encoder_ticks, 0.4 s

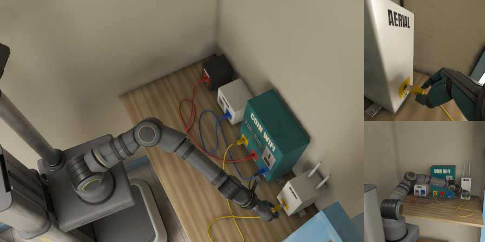R joints -10 66 -65 80 88 24 18, 617 -328 889, 62 5 -78, 8 -100 0, 3, tips 13 29 104, 13 53 105, 6 37 53. Torso joints 494. Base. Camera 251 -518 2254, 13 41 -90, 93 -37 -4
1933,2800,1308,2960,3053,2320,2255,3,13,29,104,13,53,105,6,37,53,494,0,0,2048

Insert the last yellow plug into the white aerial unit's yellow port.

1907,2820,1282,2962,3017,2310,2316,0,14,42,100,15,41,101,6,37,53,494,0,0,2048
